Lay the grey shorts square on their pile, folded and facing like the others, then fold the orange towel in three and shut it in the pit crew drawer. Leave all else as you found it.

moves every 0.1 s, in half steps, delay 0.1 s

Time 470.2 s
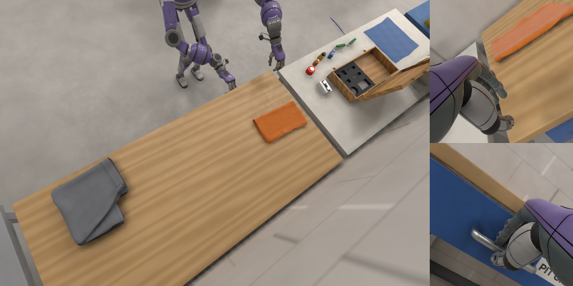C571 R562786441536577447543436436007t515534625i521555626m504557625r487557622e464740492 L617745461507599490446512584030t515475624i521430625m504430625r488430622e597709562

Rm500495500
Ri500500499m500495500
Rt501513496i499490497m500497498r500498499
Rt502525491i499483494m501495496r500497499
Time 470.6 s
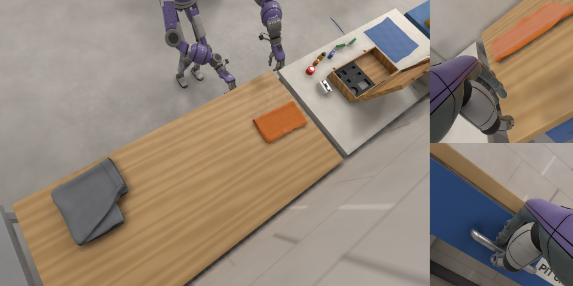C571 R563786441536577447543436436006t515533624i521555626m504554626r488557622e464740492 L617745461507599490446512584030t515475624i521430625m504430625r488430622e597709562

Rt504532485i498478490m501492494r500496498
Rt503530486r500496498
Ri497479490r500496498
hold
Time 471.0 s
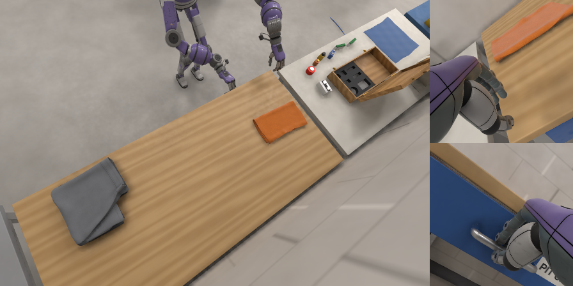C571 R563786441536577447543436436000t516537624i521552626m505553624r487556621e464740492 L618745461506599490446512584030t515475624i521430625m504430625r488430622e597709562

R496496507
R493496510
R490496515
R488496518
R486496522e482498498
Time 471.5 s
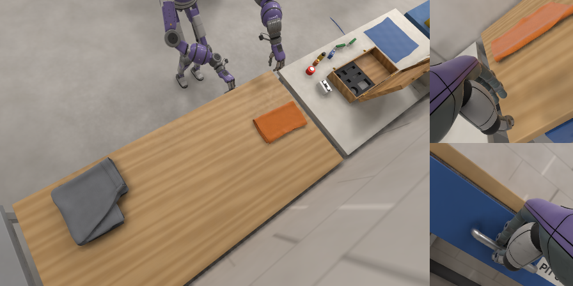C571 R561786443536577447543436436000t515537623i521552626m505553624r487556621e462741492 L618745461506599490446512584030t515475624i521430625m504430625r488430622e597709562

R483496525
R482496527
R482496527
R488496518
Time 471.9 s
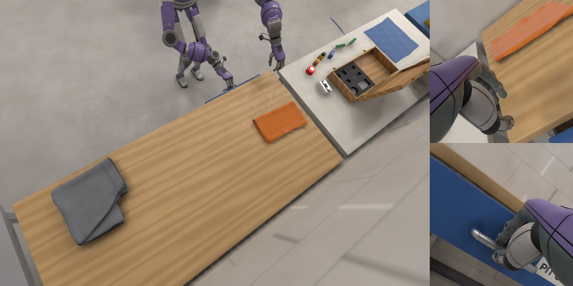C571 R558786448536577447543436436000t515537623i521552626m505553624r487556621e458741493 L618745461506599490446512584030t515475624i521430625m504430625r488430622e597709562

hold
Ri498478490m500493497
hold
R498496503
R489498517
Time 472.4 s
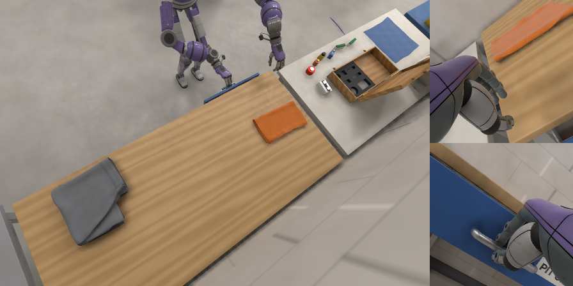C571 R557786449536577447543436436001t515537624i521552626m504553625r487556621e457741493 L618745461506599490446512584030t515475624i521430625m504430625r488430622e597709562

R480500530
R472500542
R468500548e468504505
R466500552e466504504
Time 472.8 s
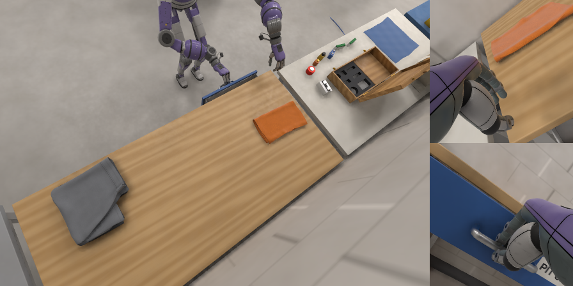C571 R553786455536577447543436436000t515537623i521553626m504553625r487556621e453743494 L618745461506599490446512584030t515475624i521430625m504430625r488430622e597709562

R465500553e466506508
R465498553i498477489m500494497e466506511
R465500553e467506514
R465500553e468508515
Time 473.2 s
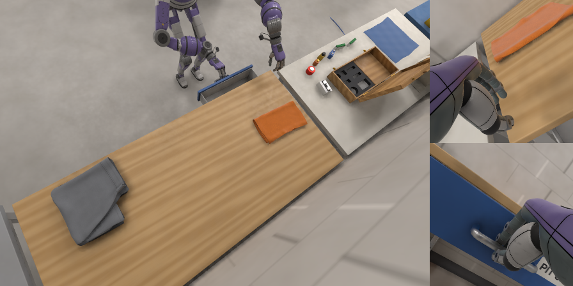C571 R546786466536577447543436436000t515537623i521553626m504553625r487556621e447744496 L618745461506599490446512584030t515475624i521430625m504430625r488430622e597709562

R465498553e471506514
R465498549e472506513
R467498546e475506512
R471498541
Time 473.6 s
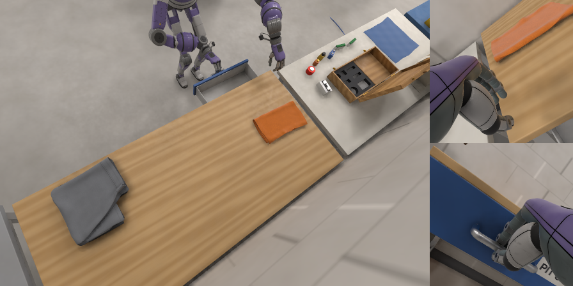C571 R539786476536577447543436436000t515537623i521552626m504553625r487556621e440745499 L618745461506599490446512584030t515475624i521430625m504430625r488430622e597709562

R473498537
R477498531
R482498524
R488498514
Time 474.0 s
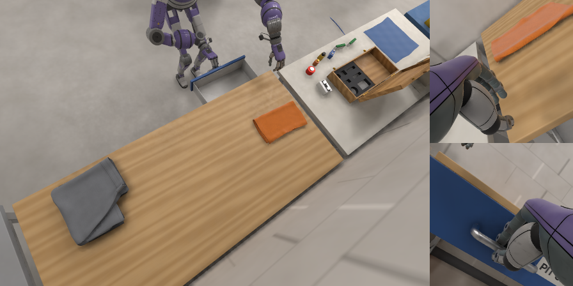C571 R534786484536577447543436436000t515537623i521552626m504553625r487556621e436747502 L618745461506599490446512584030t515475624i521430625m504430625r488430622e597709562

Ri498476488m501495498
hold
hold
R491498511
R484498521
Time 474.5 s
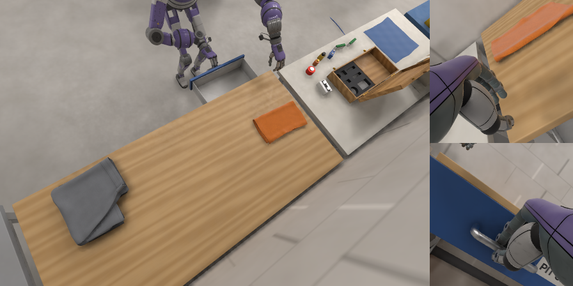C571 R533786485536577447543436436000t515537624i521552626m505552625r487556621e436747502 L618745461506599490446512584030t515475624i521430625m504430625r488430622e597709562

R481498526
R483498522e491498503
R489498512
hold
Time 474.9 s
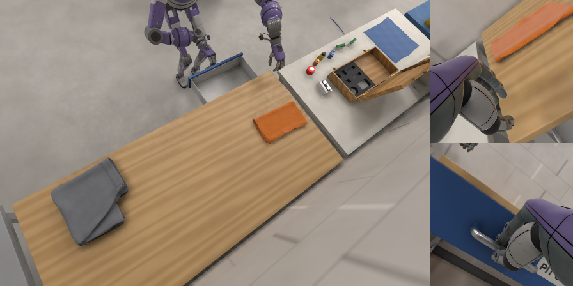C571 R530786489536577447543436436000t515537624i521552626m505552625r487556621e434747503 L618745461506599490446512584030t515475624i521430625m504430625r488430622e597709562

hold
hold
R492498509
R486498517
R484498521
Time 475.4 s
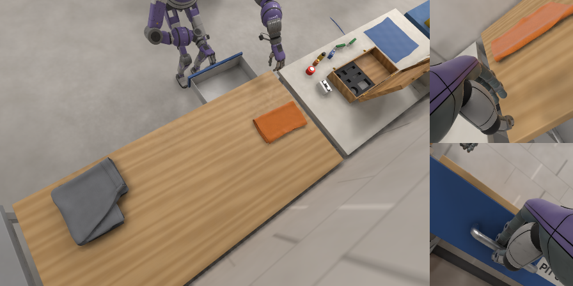C571 R530786490536577447543436436000t515537624i521552626m505552625r487556621e433747504 L618745461506599490446512584030t515475624i521430625m504430625r488430622e597709562

R485498519
hold
R495498504
Rm500497498r501496499
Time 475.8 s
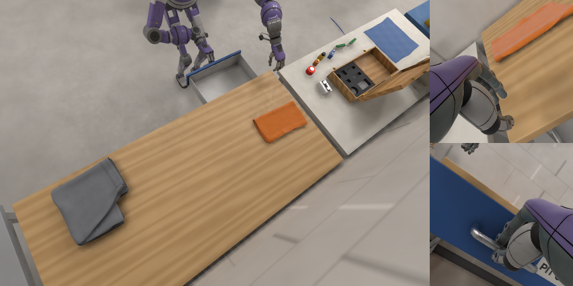C571 R527786493536577447543436436000t515537624i521552626m505552625r487556621e432748505 L618745461506599490446512584030t515475624i521430625m504430625r488430622e597709562

hold
R496498502
R493498507
R488498514
R486498517
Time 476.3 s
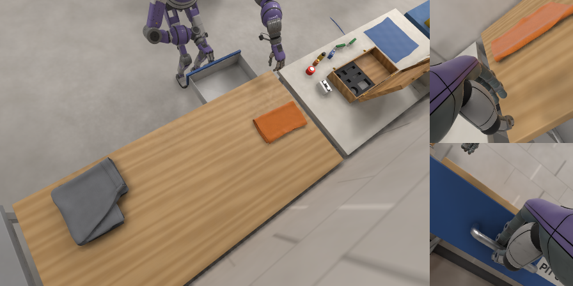C571 R527786495536577447543436436000t516537624i521552626m505552625r488556621e431748506 L618745461506599490446512584030t515475624i521430625m504430625r488430622e597709562

R487498516
R491498511
hold
hold
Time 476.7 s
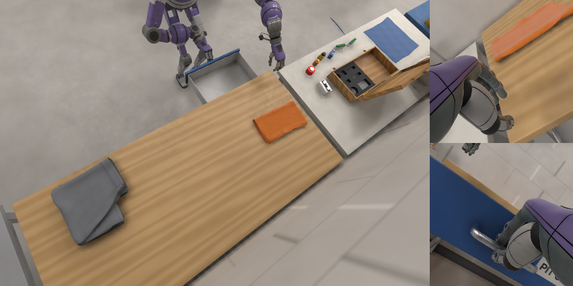C571 R525786497536577447543436436000t516537624i521552626m505552625r488555621e430748507 L618745461506599490446512584030t515475624i521430625m504430625r488430622e597709562

Rt503528487i498476487r501495498
Rt502522491i498481491m500498499r500497499
Rt500508498i499494498m500499500r500499500
Rt500499500i500501500m500501500r500501500
Rt500499500i500501500m500501500r500502500
Rt500499499i500501499m500502499r500502500
Rt500499500i500502500m500502500r500502500
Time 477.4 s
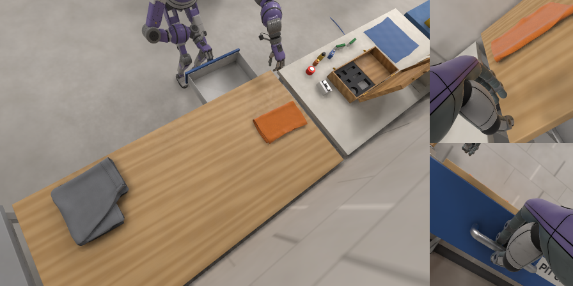C571 R525786497536577447543436436004t516535624i521554626m504554626r488557621e430748507 L617745461507599490446512584030t515475624i521430625m504430625r488430622e597709562

R500500500t500495499i500508500m500507499r500505500
Rt499488500i500516500m500513500r500509500
Rt499488500m500513500r500509500
Rt500493501i500508500r500507500
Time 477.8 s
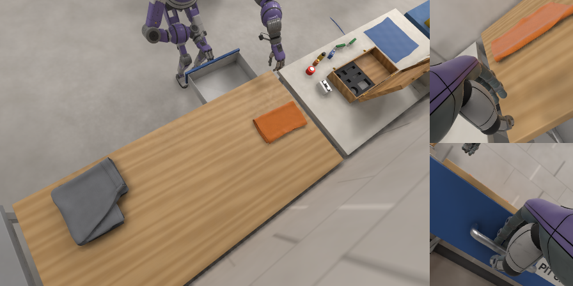C571 R525786497536577447543436436023t515527624i521565626m504564625r488564622e430748507 L617745461507599490446512584030t515475624i521430625m504430625r488430622e597709562

Rt500499500r500504500
Rt500502500
Ri500499499
hold
Rm499502501
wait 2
R490486515e495496497
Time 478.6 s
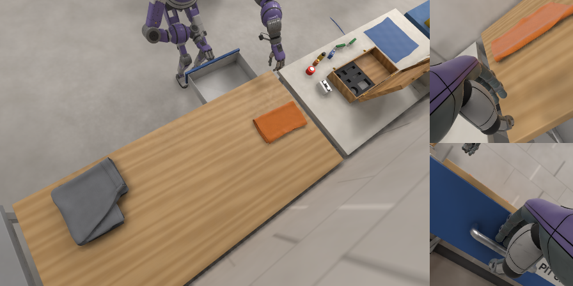C571 R525786497536577447543436436029t515524624i521569625m504569625r488570622e430748507 L617745461507599490446512584030t515475624i521430625m504430625r488430622e597709562

R481472528 L500500500502500501500
R481460528
R488456518m500499499
R496446502502500501500 L502500501502502501500
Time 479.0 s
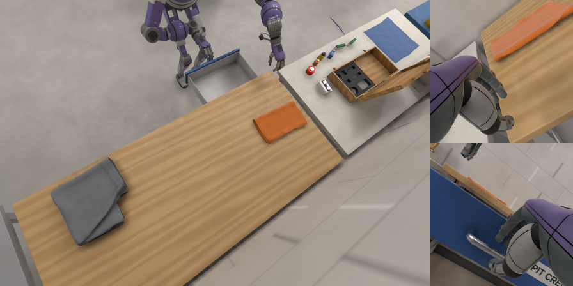C571 R521780502536577447543436436030t515525624i521569625m503570626r488570622e427747507 L617744461506599490446511584030t515475624i521430625m504430625r488430622e597709561

R502438489503500502500e503488481
R509436479505502503500e511486473 L500498500502500501500
R514440471507502504500e516484472 L500500500503500502500
R525448459510500507500e525482466
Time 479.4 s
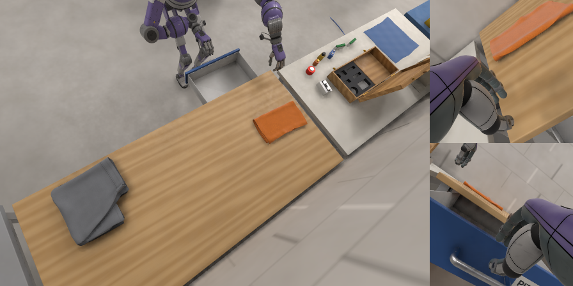C571 R522768500534579448543438435029t515525624i521569625m504569625r488570622e428745504 L618744462505599491447510584030t515475624i521430625m504430625r488430622e597709561

R534458448513500509500e533480462 L502500501
R544462441515500510500e541478460 L502498501502502501500
R550464432515500510500e546472456 L502498501503502502500
R550468432517500511500e547472459
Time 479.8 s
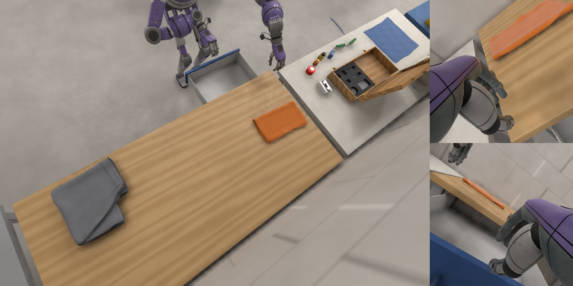C571 R530758488528586457547449428029t515525624i521569625m504569625r488570622e438739493 L618744462504600493448508585030t515475624i521430625m504430625r488430622e597708560

R549466429518500512500e550470461 L500500500502500501500
R549468434518500512500e552468465 L500498500502500501500
R549470434519502511500e553466468 L500498500503502502500
R550472432519502511500
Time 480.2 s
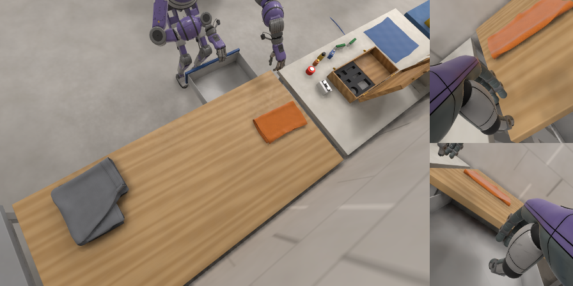C571 R539752475521592467551461423029t515525624i521569625m504569625r488570622e446734487 L618744462503600495448506585030t515475624i521430625m504430625r488430622e597707560

R549474434518502512500 L502500501503500502500
R548478436517502511500
R547484437516502508500 L501500503503500499500
R545486436514502507500 L499500502503502499500
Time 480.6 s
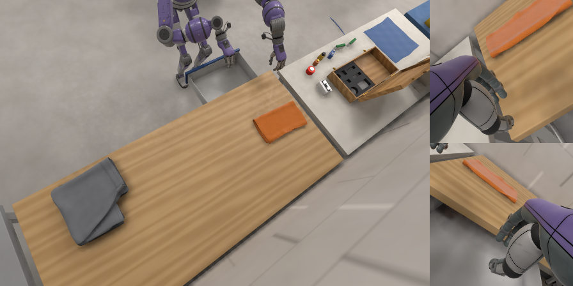C571 R551747460511598482552479417029t515525624i521569625m504569625r488570622e462726482 L618744462502600497448504585030t515475624i521430625m504430625r488430622e596706559

R544488438512502508500e554464488 L500500500502502501500
R543492442510502507500
R539492444510502507500 L502498501502500501500
R537494448510502507500 L502498501503500502500
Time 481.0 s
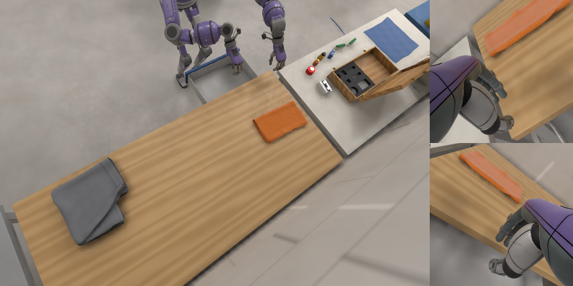C571 R559744449506599491552489415029t515525624i521569625m504569625r488570622e471720480 L618744462501600498449502586030t515475624i521430625m504430625r488430622e596706559

R535496451508502506500
R532498456507502504500
R525500462505502503500 L500498500502502501500
R516500477503502502500
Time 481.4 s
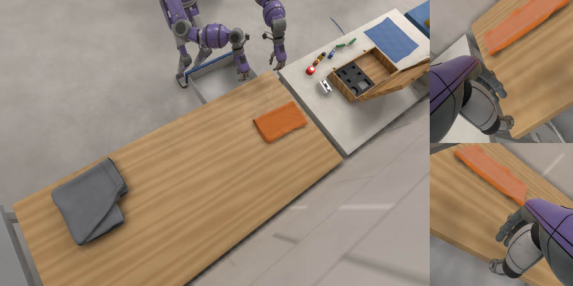C571 R567743439501600499551499414029t515525624i521569625m504569625r488570622e483713481 L618744463500600500449501586030t515475624i521430625m504430625r488430622e596706558

L500500500500500500500
hold
hold
B501500500
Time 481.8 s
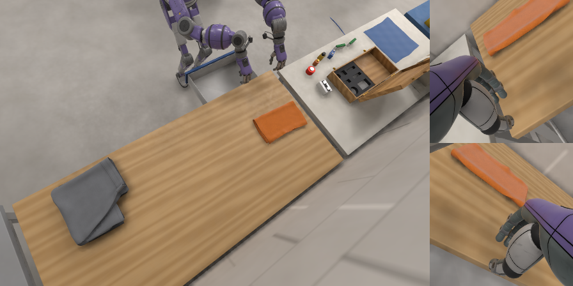C571 R569743436500600501551501414029t515525624i521569625m504569625r488570622e487711482 L618744463500600500449500586030t515475624i521430625m504430625r488430622e596706558

B507499500
B518498500
R501504496 B532496500
B543495500
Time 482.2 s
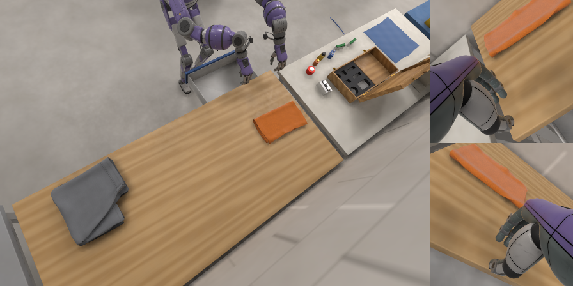C571 R571743432500600500551500414029t515525624i521569625m504569625r488570622e490711475 L620743459500600500449500586030t515475624i521430625m504430625r488430622e599706551

B552494500
B558493500
B563492500
B563492500
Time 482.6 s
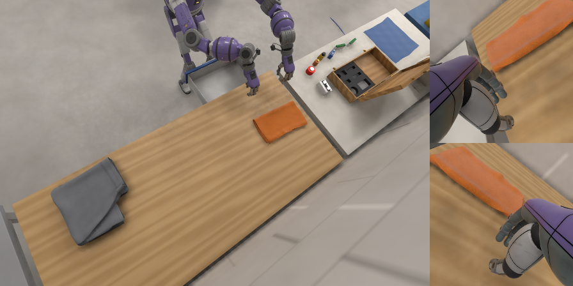C571 R582743411500600500551500414029t515525624i521569625m504569625r488570622e501711453 L631744438500600500449500586030t515475624i521430625m504430625r488430622e610706529

B561492500
L499498502 B556493500
B548494500
B539495500
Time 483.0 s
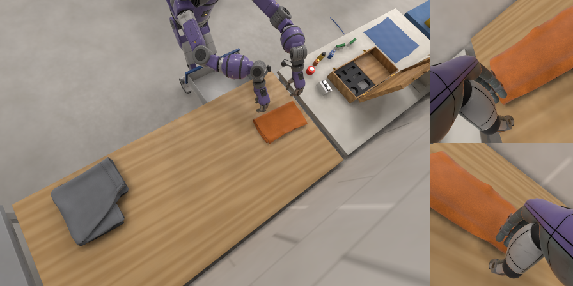C571 R592744390500600500551500414029t515525624i521569625m504569625r488570622e510711436 L641744417500600500449500586030t515475624i521430625m504430625r488430622e619706512

B527497500
B513499500
hold
hold
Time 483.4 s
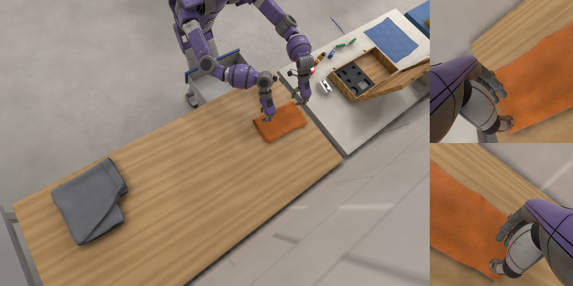C571 R598744378500600501551501414029t515525624i521569625m504569625r488570622e516711425 L647744405500600500449500586030t515475624i521430625m504430625r488430622e625706500

hold
hold
hold
hold
